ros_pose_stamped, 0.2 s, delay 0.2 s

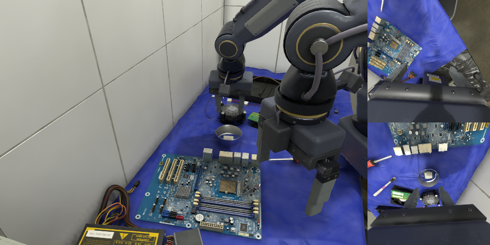R 372 -396 135, -13 -20 -97, 84 -55 0, 51. L 475 -35 231, 0 0 -100, 0 100 0, 110. Camera 716 195 546, -26 -79 -56, -93 35 -5
right_pose: {position: {x: 0.3725, y: -0.3962, z: 0.1352}, orientation: {x: 0.874, y: 0.471, z: -0.106, w: 0.060}}
right_gripper: {position: 0.0513}
left_pose: {position: {x: 0.4754, y: -0.0350, z: 0.2307}, orientation: {x: 0.000, y: -1.000, z: -0.001, w: 0.001}}
left_gripper: {position: 0.1100}

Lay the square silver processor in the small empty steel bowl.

right_pose: {position: {x: 0.3883, y: -0.3722, z: 0.1688}, orientation: {x: 0.873, y: 0.471, z: -0.107, w: 0.059}}
right_gripper: {position: 0.0700}
left_pose: {position: {x: 0.4755, y: -0.0350, z: 0.2307}, orientation: {x: 0.000, y: -1.000, z: 0.000, w: 0.000}}
